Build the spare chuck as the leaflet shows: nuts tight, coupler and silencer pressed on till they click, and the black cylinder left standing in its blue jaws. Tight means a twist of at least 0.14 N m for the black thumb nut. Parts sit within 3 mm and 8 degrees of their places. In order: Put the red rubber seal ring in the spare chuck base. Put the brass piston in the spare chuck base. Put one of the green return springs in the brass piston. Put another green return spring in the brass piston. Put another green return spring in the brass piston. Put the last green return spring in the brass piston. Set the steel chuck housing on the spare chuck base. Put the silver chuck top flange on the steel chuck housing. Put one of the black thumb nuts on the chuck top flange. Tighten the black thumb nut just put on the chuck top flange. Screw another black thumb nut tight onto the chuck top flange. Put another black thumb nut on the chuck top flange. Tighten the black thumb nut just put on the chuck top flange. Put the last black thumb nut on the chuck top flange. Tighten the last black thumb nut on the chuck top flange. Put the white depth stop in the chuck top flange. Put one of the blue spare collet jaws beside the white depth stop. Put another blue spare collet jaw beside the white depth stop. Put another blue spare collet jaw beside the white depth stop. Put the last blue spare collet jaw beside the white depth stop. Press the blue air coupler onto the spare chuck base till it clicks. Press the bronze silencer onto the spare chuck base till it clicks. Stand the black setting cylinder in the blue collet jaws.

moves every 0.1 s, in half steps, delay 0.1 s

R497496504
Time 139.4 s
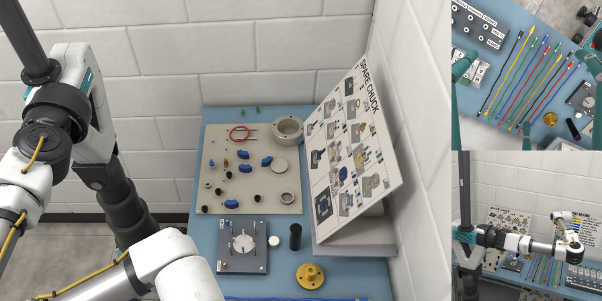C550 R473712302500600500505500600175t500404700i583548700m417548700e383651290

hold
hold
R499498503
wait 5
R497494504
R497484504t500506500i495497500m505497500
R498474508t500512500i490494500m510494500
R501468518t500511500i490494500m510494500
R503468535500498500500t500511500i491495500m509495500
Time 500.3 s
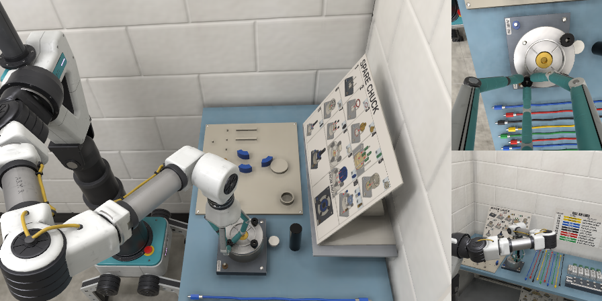C550 R476751380500600501580501440014t500487698i512506699m489507699e406654325

hold
R499500503499494498500t500516494i475491490m523485489
R499500503499490498500t500506498i490497497m509494497
R498500501500484500500t500499500i501500500m500501500
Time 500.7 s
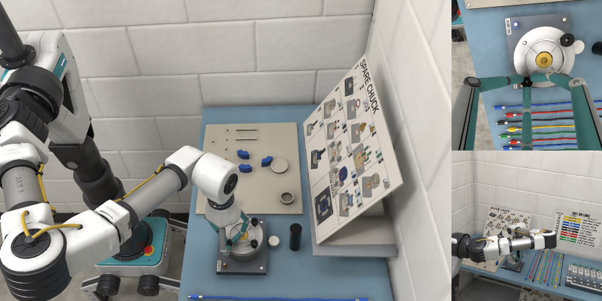C550 R476751380500600501580501440014t500487698i512506699m489507699e406654325

R498500501500484500500t500499500i501501500m499501500
Rt500499500i501501500m499501500
R497498504498494501500t500499500i501501500m499501500
hold
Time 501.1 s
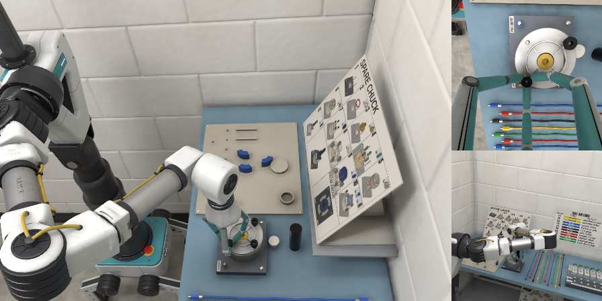C550 R476751379500600501585500447019t500484699i514507699m487508699e406654325

hold
R499498503500500500500m499501500
Rt500499500i501501500m498501500
Rt500498501
hold
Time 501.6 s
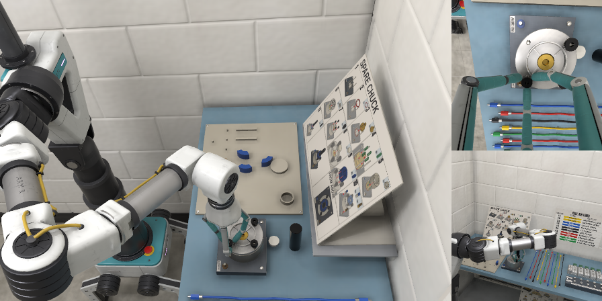C550 R476751380500600500586500448022t500483699i515508699m485509699e407654325

R496496502t500503501i496498500m504497500
Rt500505500m504497500
Rt500505500i496498500m504497500
Rt500502499i498499499m502499499
Rt500510496i487493495m512493495
Rt500518493i477487490m523487490
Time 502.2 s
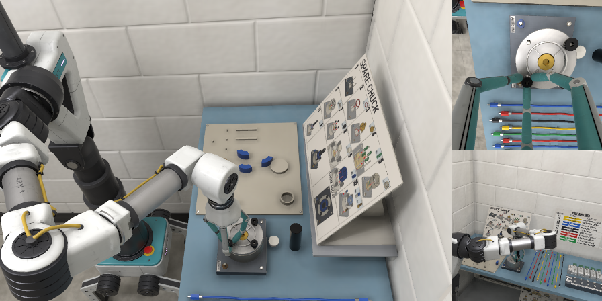C550 R476751380500600500586500448017t500486700i513508700m487508700e406654325

R499498503500502500500t500523491i471483486m529483486
hold
R499496503500504500500i471484486
R498496501500508500500t500515495i479489491m520489491
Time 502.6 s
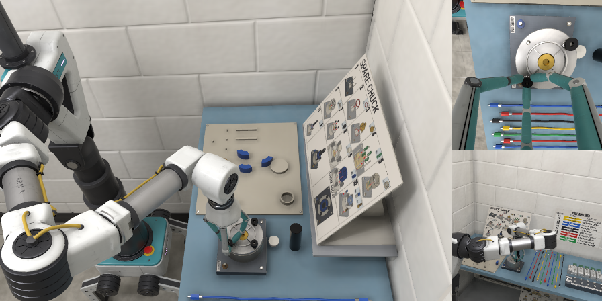C550 R476751380499600500585501447014t500488699i512507699m488506699e407654325

R498496501500514500500i480489491
R498496501499516498500
R499496503499516498500t500515495e497496499
R499496503500516500500
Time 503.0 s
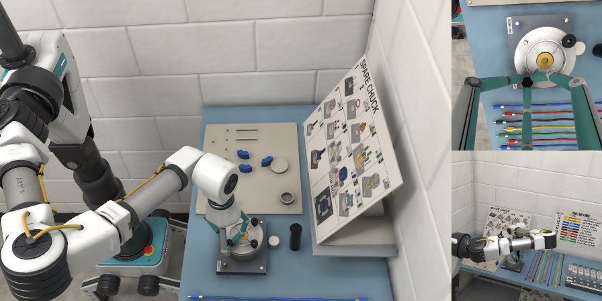C550 R476751380500600500581500441014t500487699i513506699m489507699e406654325

R499496503500518500500i478491491m519489492
R499496503500518500500
R499496503500518500500
R499496503500516500500t500517494i474490489m521485490
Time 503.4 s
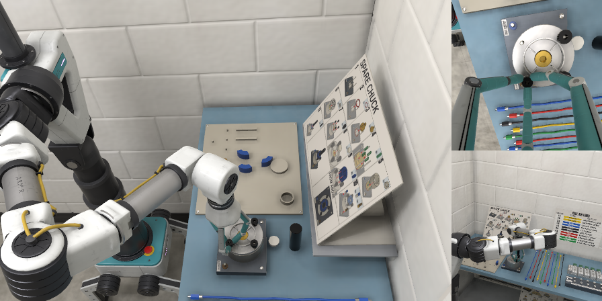C550 R476751380500600500575500434014t500487699i513505699m490508699e407653325

R499496503500516500500t500519492i471489487m523483488
R499496503499512498500t500522492i468488486m525481487
R499496503499508498500t500521492i468489486
R499496503500506500500
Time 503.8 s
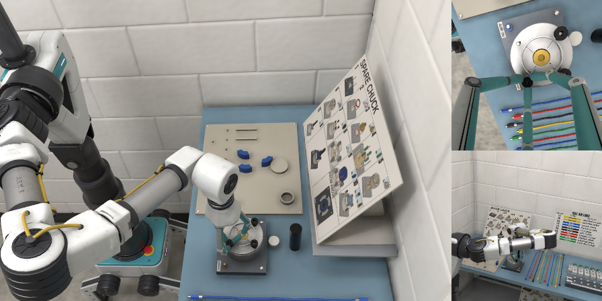C550 R476751380500600500569500428014t500488698i513505699m490508699e407654325

R499496503500506500500i467490486m525480487
R499496503500506500500
R499496503500506500500
R499498503500500500500
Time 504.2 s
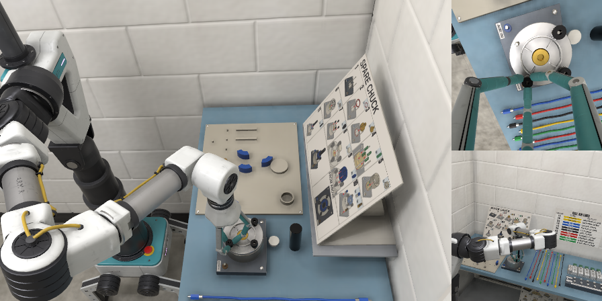C550 R476751380500600500567500426014t500488698i513505699m490508699e406654325

hold
hold
Ri467490485
hold
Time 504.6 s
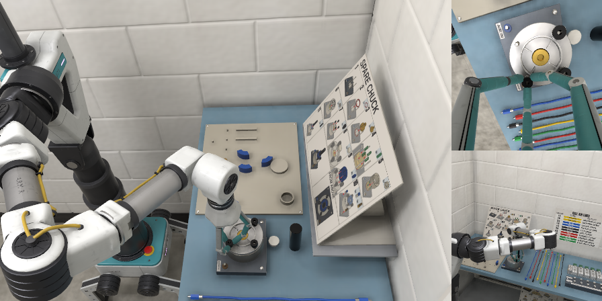C550 R476751380500600500567501426014t500488698i513506699m489508699e407654325

hold
R498496501500508500500
R498494501500514500500i467491485m525480486
R498494501500514500500
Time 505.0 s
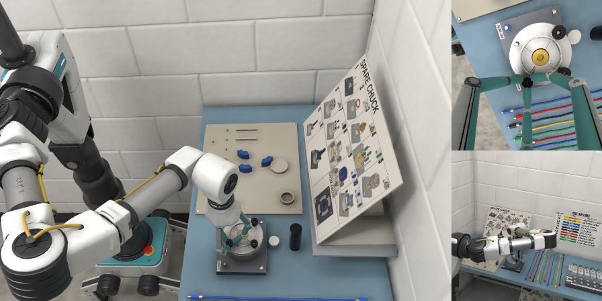C550 R476751380500600501566501425014t500488698i513506699m489507699e407654325

hold
hold
hold
hold
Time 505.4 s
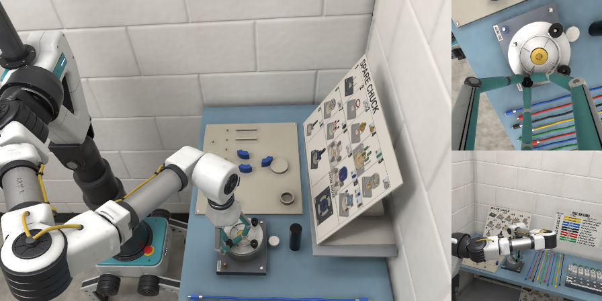C550 R476751380500600501562501422014t500488698i513506699m489507699e406654325

R499494503500506500500
R499492503500510500500
hold
Rt501520492i466492485
